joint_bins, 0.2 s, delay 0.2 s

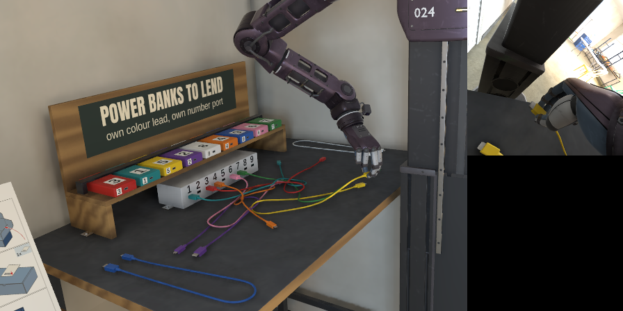R joints -5 70 -118 113 93 49 -83, -56 -208 906, 0 -1 -100, 50 86 -1, 11, tips 13 28 104, 19 51 105, 5 50 106, -8 34 49, -18 33 45. Torso joints 872. Base. Camera 1058 238 1322, -76 -58 -29, -59 81 -9

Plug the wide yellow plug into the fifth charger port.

148 153 138 148 144 82 101 0 128 128 128 128 128 128 128 128 128 128 128 128 128 128 128 128 128 128 128
